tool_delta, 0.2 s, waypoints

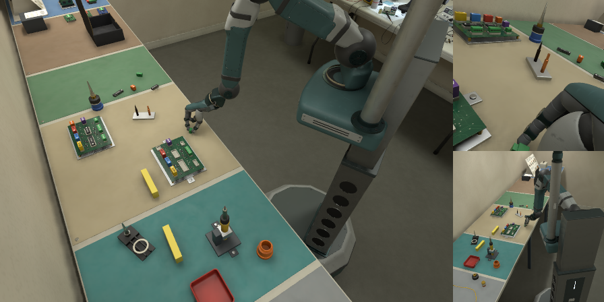R -132 829 853, -23 92 -32, -83 0 56, 2, tips 15 33 124, 16 58 126, 7 43 69. Base. Camera 849, 1 75 66, 100 -1 0

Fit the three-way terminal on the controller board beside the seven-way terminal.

R498500501493518514498t501504499i501496499m500500500 B500500500
